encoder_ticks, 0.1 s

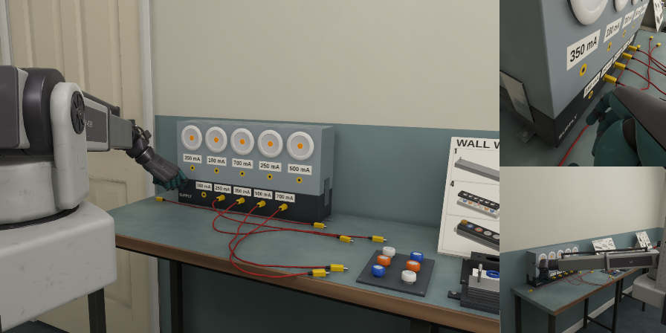R joints -40 81 276 -42 -73 132, 761 430 881, 44 25 -86, 33 -94 -10, 31, tips 15 13 109, 15 83 110, 6 36 87, -9 31 79, -18 32 70. Torso joints 672. Base. Camera -220 -567 1205, 81 56 -18, 57 -82 1
1595,2974,276,1576,1223,3552,31,15,13,109,15,83,110,6,36,87,-9,31,79,-18,32,70,672,0,0,2048

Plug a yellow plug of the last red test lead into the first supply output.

1571,2980,291,1603,1243,3527,32,15,13,110,15,83,111,6,37,87,-9,31,78,-18,33,70,672,0,0,2048
